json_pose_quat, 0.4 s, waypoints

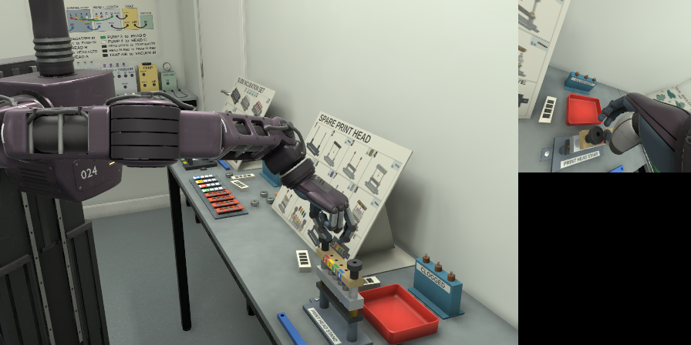R 550 97 158, 2 -2 -100, 99 10 2, 9, tips 3 39 98, 21 60 105, 6 60 105, -8 34 54, -18 33 48. Base. Camera 802 -676 559, -42 84 -33, 90 44 -3
{"arm": {"position": [0.550, 0.097, 0.158], "rotation": [0.014, 0.671, 0.741, 0.003], "gripper": 0.009, "thumb": [0.003, 0.039, 0.098], "index": [0.021, 0.060, 0.105], "middle": [0.006, 0.060, 0.105], "ring": [-0.008, 0.034, 0.054], "little": [-0.018, 0.033, 0.048]}, "base": [0.000, 0.000, 0.000]}

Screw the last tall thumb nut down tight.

{"arm": {"position": [0.542, 0.101, 0.155], "rotation": [0.010, 0.671, 0.742, -0.003], "gripper": 0.051, "thumb": [0.021, 0.000, 0.103], "index": [0.020, 0.062, 0.105], "middle": [0.006, 0.062, 0.105], "ring": [-0.008, 0.034, 0.055], "little": [-0.018, 0.033, 0.050]}, "base": [0.000, 0.000, 0.001]}
